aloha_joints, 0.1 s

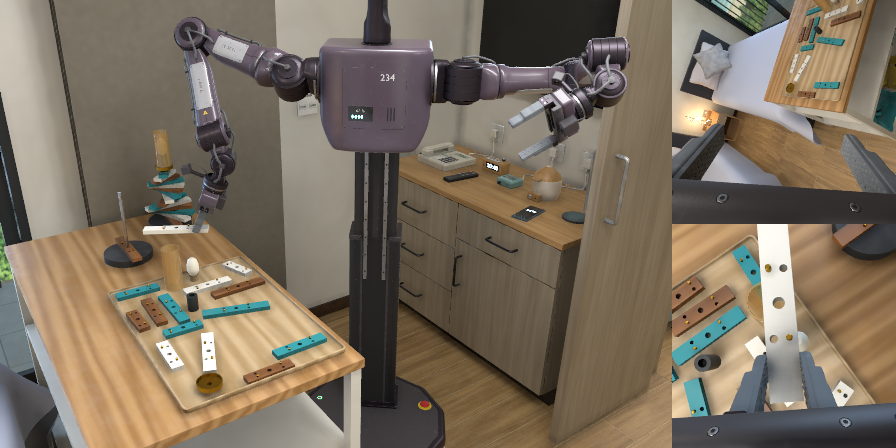R joints 40 117 -98 136 -33 -43 -2, 161 -488 189, 7 -42 -91, -99 -17 0, 29. L joints 92 100 -70 107 -77 60 158, 387 333 537, 20 -84 -50, -55 33 -77, 110. Torso joints 931. Base. Camera 1786 101 951, -91 -11 -41, -12 99 0
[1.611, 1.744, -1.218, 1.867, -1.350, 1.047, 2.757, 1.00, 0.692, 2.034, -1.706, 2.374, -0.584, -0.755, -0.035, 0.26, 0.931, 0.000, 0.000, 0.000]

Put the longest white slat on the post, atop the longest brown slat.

[1.612, 1.742, -1.215, 1.866, -1.353, 1.047, 2.757, 1.00, 0.722, 2.159, -1.692, 2.324, -0.637, -0.616, 0.020, 0.00, 0.930, 0.000, 0.000, 0.000]
